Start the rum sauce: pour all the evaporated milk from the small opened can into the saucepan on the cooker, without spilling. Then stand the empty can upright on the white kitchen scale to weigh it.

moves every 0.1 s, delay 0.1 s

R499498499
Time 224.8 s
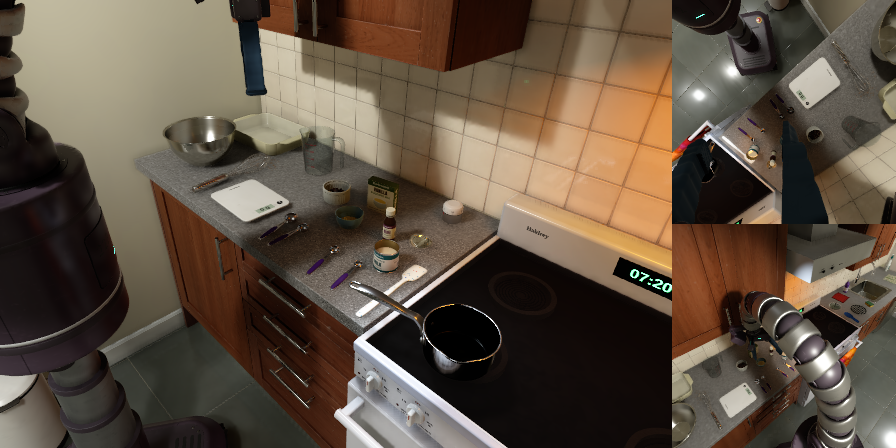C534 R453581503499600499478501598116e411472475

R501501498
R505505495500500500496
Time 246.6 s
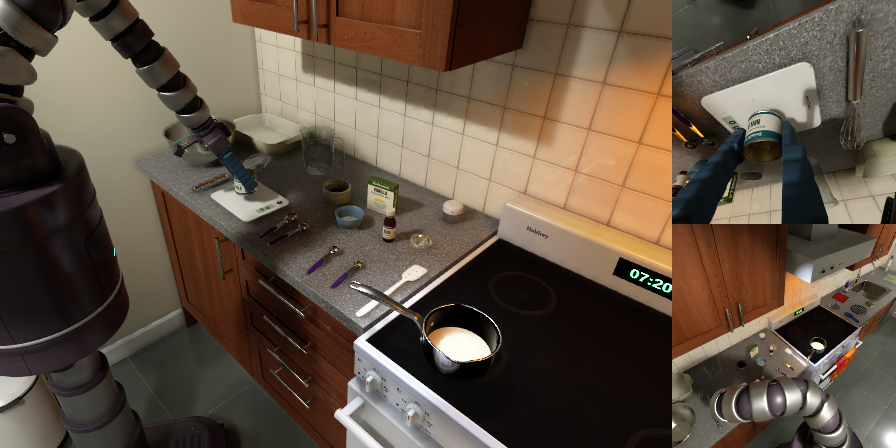C534 R432662544537590523445501584059e375539513

R498508501
R498506500
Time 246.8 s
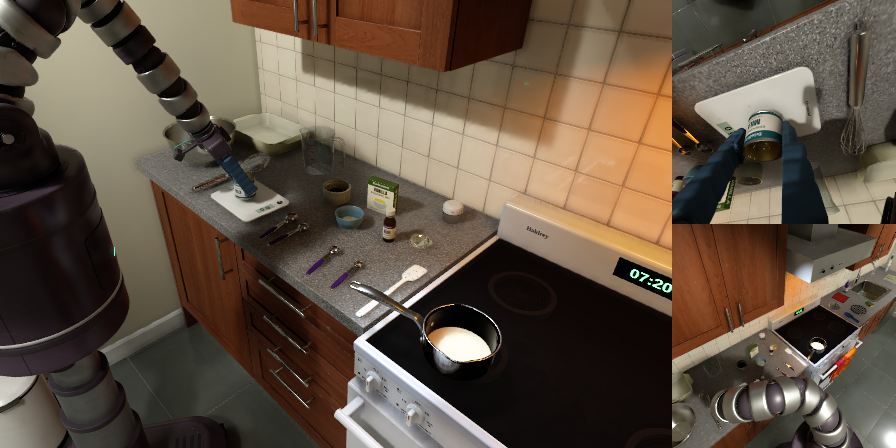C534 R431665544537590524445500584059e375542513

R499504499
R499502498
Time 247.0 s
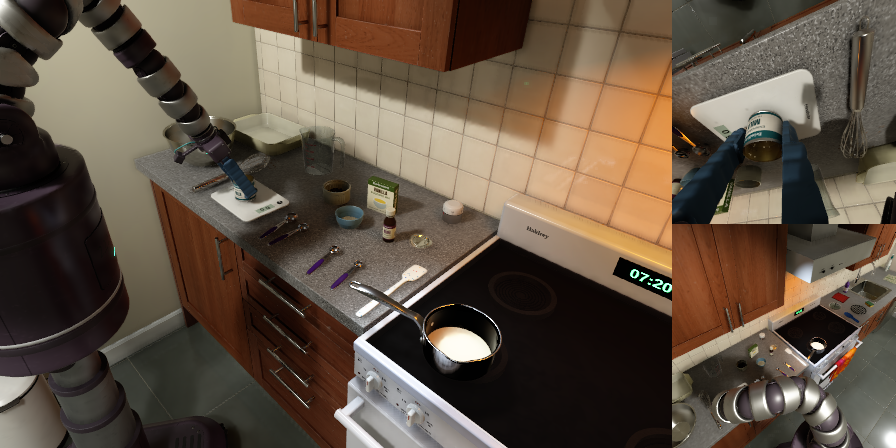C534 R431667545537590524445500584059e375544513

R500500498
R500499498
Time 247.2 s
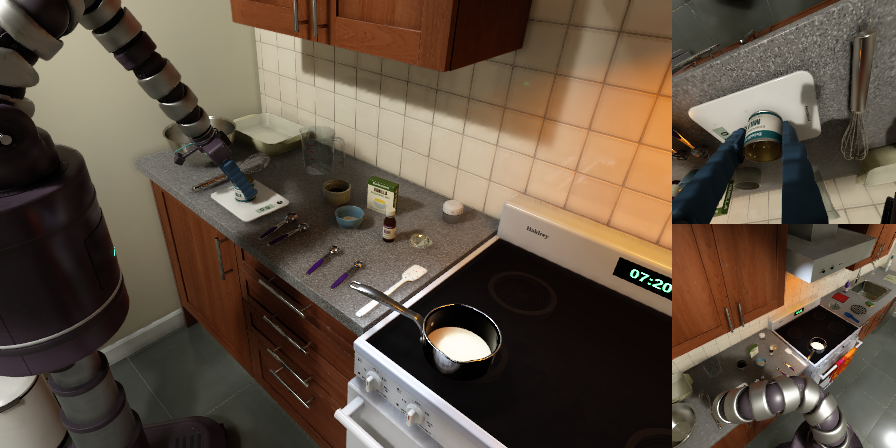C534 R431667545537590524445500583059e375545513

hold
hold
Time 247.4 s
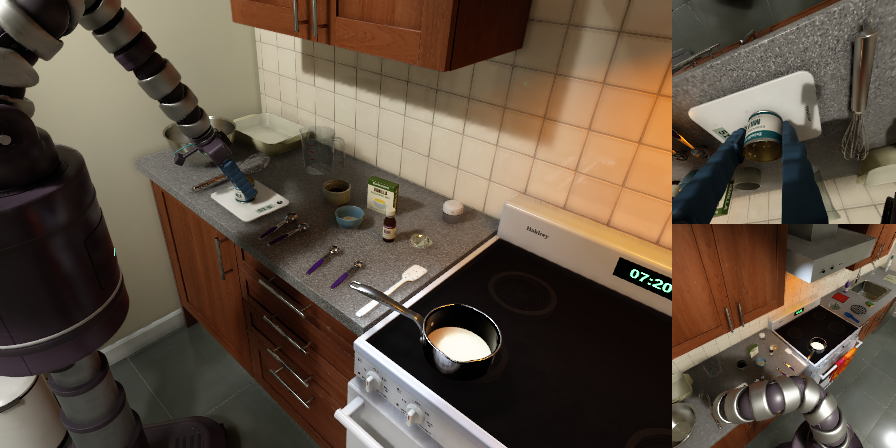C534 R431667544537590524445500583059e375545513

R499499499500500500526
hold
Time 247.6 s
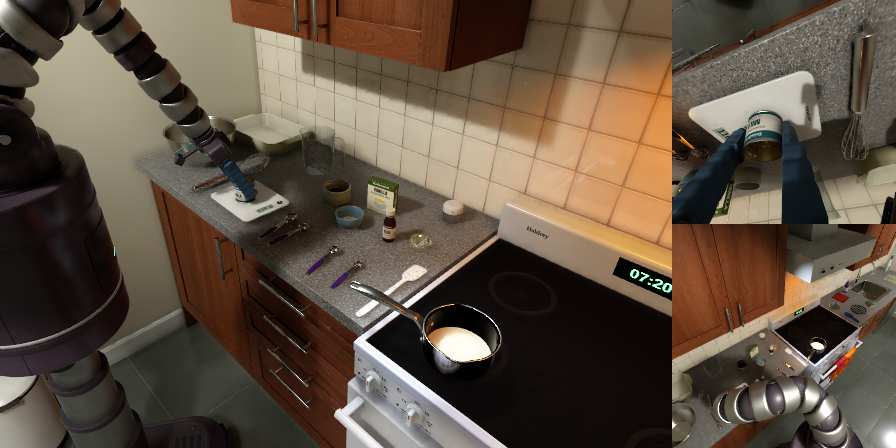C534 R431667544537590524445500584059e375545513

hold
hold
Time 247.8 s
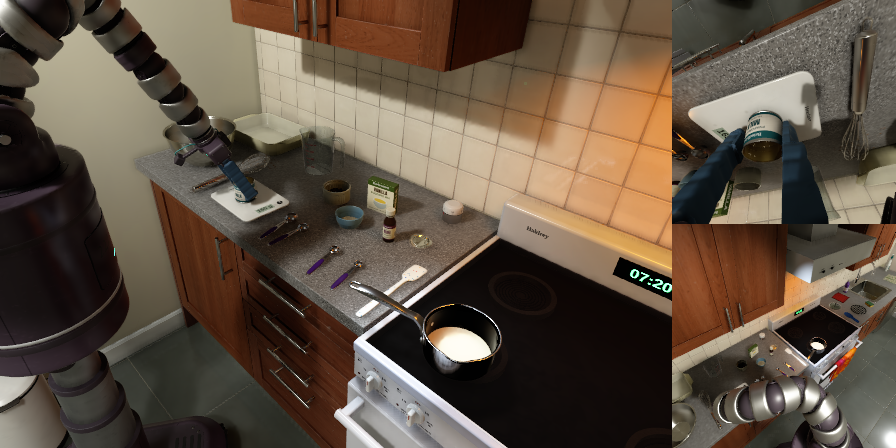C534 R431668545537590524445500583069e375545513

hold
hold
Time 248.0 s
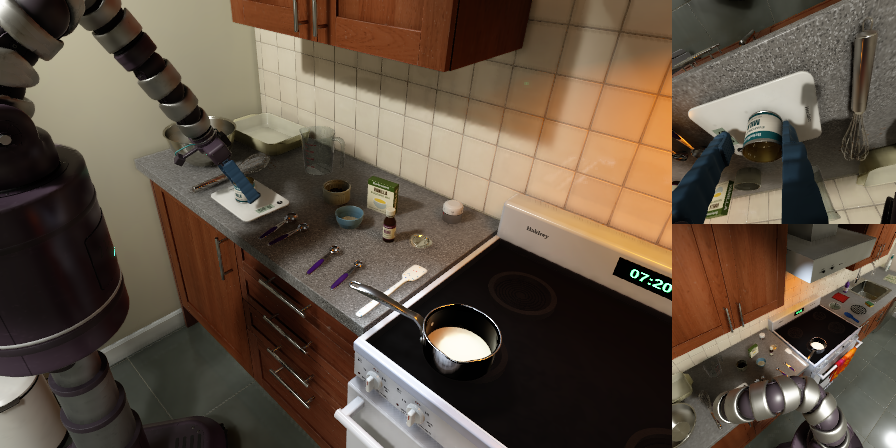C534 R431668545537590524445500583085e375545513

R499498499
R498497500
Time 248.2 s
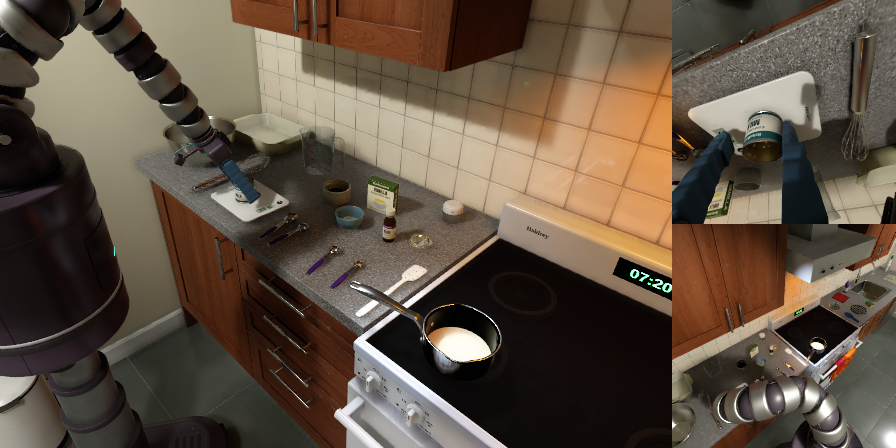C534 R431668545537590524445500583085e375545513

R496493501
R493488500
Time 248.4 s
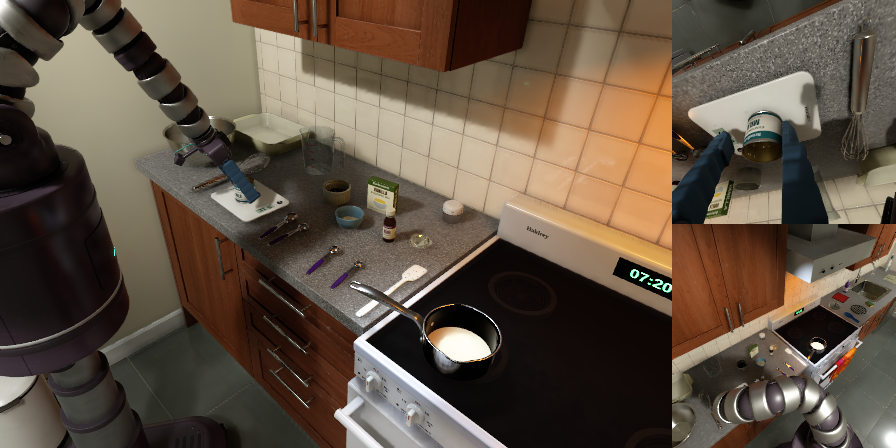C534 R431667545537590524445500583085e375545513

R490481497500500500510
R487472495
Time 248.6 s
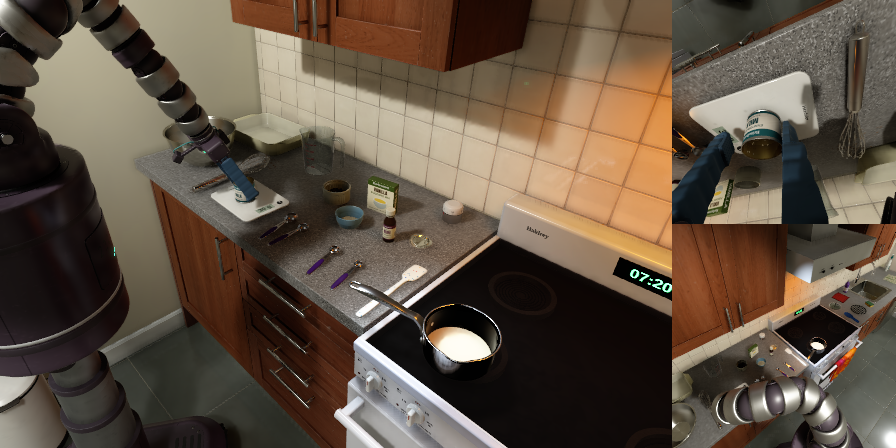C534 R429666545537590524445500584085e373543513

R485465493500500500521
R483461490
